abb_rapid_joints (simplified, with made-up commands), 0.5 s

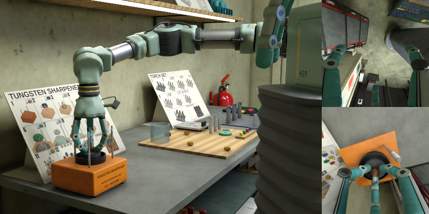R joints 92 29 -110 61 -105 89 93, 626 -255 116, 0 0 -100, -2 100 0, 23, tips 0 -21 146, 16 9 146, -17 9 146. L joints -11 124 28 118 -87 104 -84, 346 359 387, 0 0 -100, 0 -100 0, 142, tips 0 82 147, 71 -41 147, -71 -41 147. Torso joints 453. Base. Camera 604 796 397, -17 -97 -16, -99 17 0
T_ROB_R: MoveAbsJ [92.5,28.6,-110.1,60.9,-104.7,88.7,93.1], v10, fine, tool0;
T_ROB_R: g_MoveTo 23.2;
T_ROB_R: Set_thumb [0.0,-20.5,145.6];
T_ROB_R: Set_index [16.2,9.3,145.6];
T_ROB_R: Set_middle [-17.3,9.2,145.6];
T_ROB_L: MoveAbsJ [-11.1,123.8,28.4,117.8,-87.0,104.4,-84.2], v10, fine, tool0;
T_ROB_L: g_MoveTo 142.1;
T_ROB_L: Set_thumb [0.0,82.0,146.6];
T_ROB_L: Set_index [71.1,-41.0,146.5];
T_ROB_L: Set_middle [-71.1,-41.0,146.5];
Set_torso [453.2];
Set_base [0.0,0.0,0.0];

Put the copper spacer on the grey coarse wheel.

T_ROB_R: MoveAbsJ [96.4,29.6,-110.5,63.2,-104.4,92.0,92.4], v50, fine, tool0;
T_ROB_R: g_MoveTo 48.6;
T_ROB_R: Set_thumb [0.0,-35.5,146.2];
T_ROB_R: Set_index [30.8,18.2,146.1];
T_ROB_R: Set_middle [-30.9,18.4,146.1];
T_ROB_L: MoveAbsJ [-11.0,123.8,28.4,117.9,-87.0,104.4,-84.2], v10, fine, tool0;
Set_base [0.0,0.1,0.0];
